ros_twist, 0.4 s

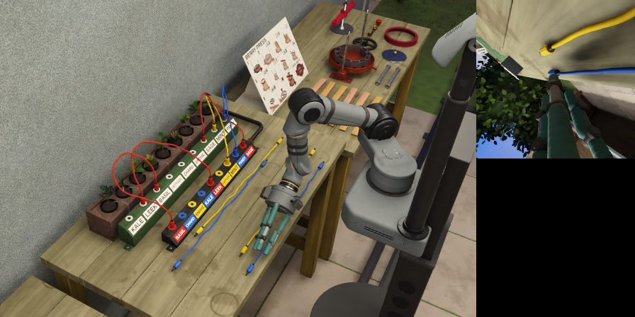R 340 330 48, -1 87 -50, 1 -50 -87, 28. Base. Camera -121 1398 1417, 35 -67 -66, -87 -49 3

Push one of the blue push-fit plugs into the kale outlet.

twist: {linear: {x: 0.000, y: 0.044, z: -0.014}, angular: {x: 0.00, y: 0.02, z: -0.02}}
gripper: {position: 0.028}
cmd_vel: {linear: {x: 0.000, y: 0.000}, angular: {z: 0.000}}
